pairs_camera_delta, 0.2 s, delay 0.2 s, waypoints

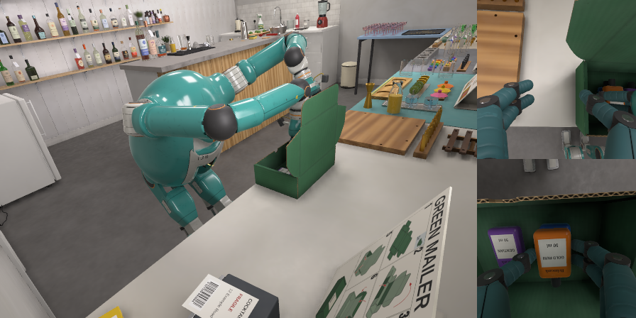R 212 -7 988, 11 88 47, 66 -42 63, 45, tips 0 -36 146, 12 27 147, -12 27 147. L 305 -155 1030, 45 89 9, -67 40 -63, 65, tips 0 41 145, 12 -41 147, -12 -40 147. Base. Camera 1326, -11 -88 -47

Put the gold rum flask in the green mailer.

R: position x=-18 y=-42 z=-39 grip=+20 thumb thumb_x=+0 thumb_y=-10 thumb_z=+0 index index_x=+0 index_y=+15 index_z=+0 middle middle_x=+0 middle_y=+14 middle_z=+0 | L: position x=+0 y=-1 z=+0 rotation rx=-0.6 ry=-0.2 rz=-0.6 grip=+1 thumb thumb_x=+0 thumb_y=+0 thumb_z=+0 index index_x=+0 index_y=+0 index_z=+0 middle middle_x=+0 middle_y=+0 middle_z=+0 | base forward=+0 left=+0 turn_left=+0.0
